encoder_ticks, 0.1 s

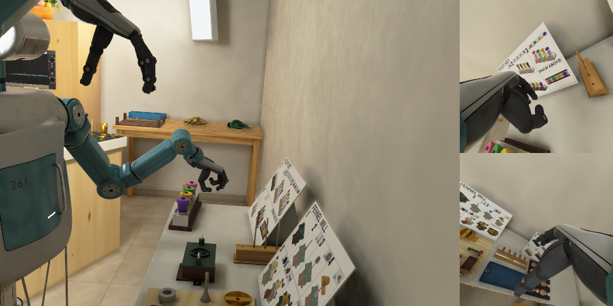R joints 121 32 -60 90 82 -115 54, 438 -177 611, 0 0 -100, 100 0 0, 96, tips 15 -12 123, 21 106 124, 4 106 125. L joints 9 34 26 112 11 -91 24, 413 553 202, 6 11 -99, -73 -68 -11, 7, tips 18 -31 106, 18 -62 108, 6 -43 74. Torso joints 430. Base. Camera 804 -838 662, -23 95 -21, 96 25 7
3429,2417,1364,3074,2985,737,2664,96,15,-12,123,21,106,124,4,106,125,2149,2431,2342,3323,2173,1015,2326,7,18,-31,106,18,-62,108,6,-43,74,430,0,0,2048

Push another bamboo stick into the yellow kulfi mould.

3429,2417,1364,3074,2985,737,2664,96,15,-12,123,21,106,124,4,106,125,2269,2400,2220,3240,2061,998,2416,7,18,-31,106,19,-62,108,6,-43,74,430,0,0,2048
